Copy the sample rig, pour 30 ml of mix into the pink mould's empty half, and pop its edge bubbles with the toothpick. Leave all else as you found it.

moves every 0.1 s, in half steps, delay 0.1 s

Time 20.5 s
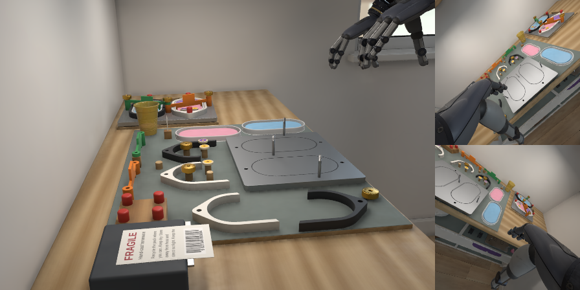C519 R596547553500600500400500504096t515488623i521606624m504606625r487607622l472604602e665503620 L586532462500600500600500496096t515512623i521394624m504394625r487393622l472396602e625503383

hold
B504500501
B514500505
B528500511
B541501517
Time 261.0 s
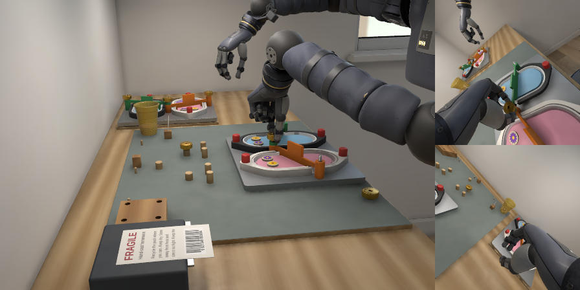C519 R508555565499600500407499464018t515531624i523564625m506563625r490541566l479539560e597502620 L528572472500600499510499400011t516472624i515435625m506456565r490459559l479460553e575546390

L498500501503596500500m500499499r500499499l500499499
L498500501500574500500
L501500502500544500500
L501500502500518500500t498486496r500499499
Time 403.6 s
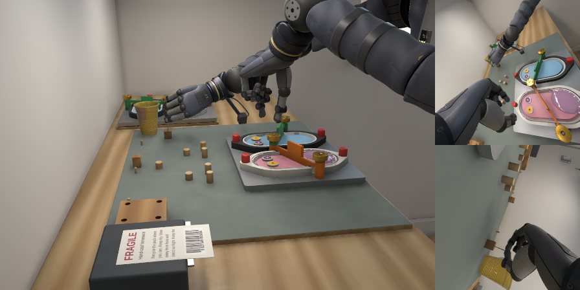C519 R461576520414543528468496405000t518539606i519552608m506543574r490541566l478539560e561534588 L523553447500600500556500417017t515476624i515431625m506457574r490460566l479461560e584534371

R501488502m500500497r500500497
R501480502m500500497l501501498
R501484502r500501498l500501498
hold
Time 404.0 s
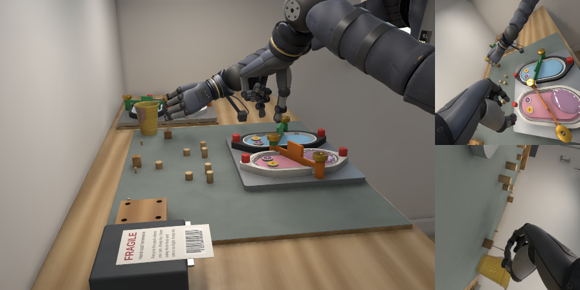C519 R461573520414543528468496405000t517539606i519552608m506544570r490540562l479539556e560533588 L523553447500600500556500417017t515476624i515431625m506457574r490460566l479461560e584534371

hold
hold
R500498500
hold
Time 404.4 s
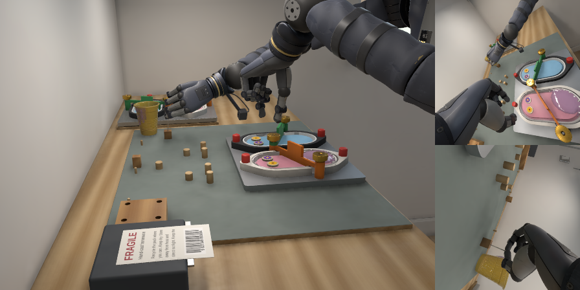C519 R461573520414543528468496405000t517539606i519552608m506544569r490541561l479540555e560533589 L523553447500600500556500417017t515476624i515431625m506457574r490460566l479461560e584534371

R493498501
R486496502
R482494500
R482492500
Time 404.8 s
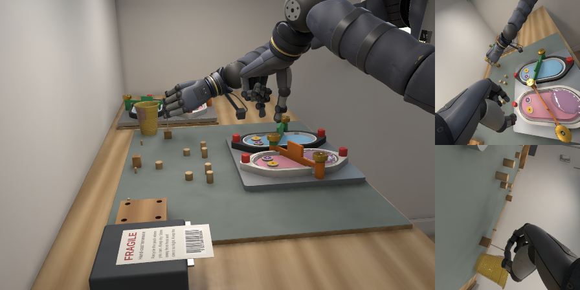C519 R460572520414542528468496405000t517539606i519551608m506544569r490541561l479540555e560532588 L523553447500600500556500417017t515476624i515431625m506457574r490460566l479461560e584534371

R484484500
R489472502
R494450502
R503434500
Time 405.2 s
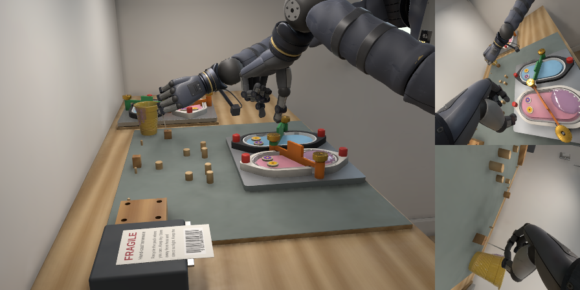C519 R456569520414542528468496405000t517539606i519551608m506544569r490541561l479540555e558530587 L523553447500600500556500417017t515476624i515431625m506457574r490460566l479461560e584534371

R522432492501492502500e501446523
R545444482504482502500e511450531 Le500494497
R568460475506474500500
R583476468507468502500
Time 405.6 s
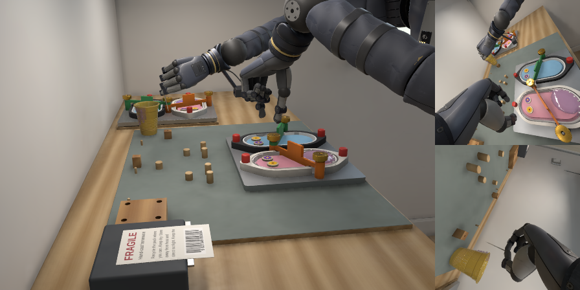C519 R461555518412541523474497404000t517539606i519551608m506544569r490541561l479540555e559519591 L523554447500600500556500417017t515476624i515431625m506457574r490460566l479461560e584534371

R591482464507466502500
R592484463507464502500
R589484463507464502500
R583486465507468502500
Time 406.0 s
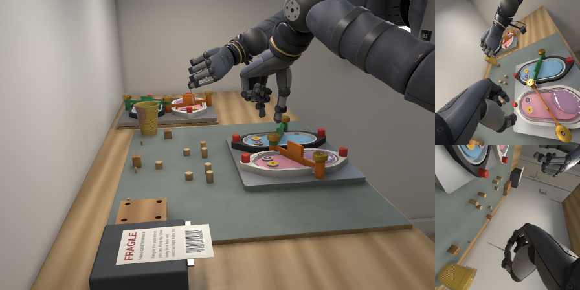C519 R480551510408539502498502400000t517539606i519551608m506544569r490541561l479540555e564514599 L523553447500600500556500417017t515476624i515431625m506457574r490460566l479461560e584533371

R563490475507476502500
R537494484504484502500
R515496493
hold
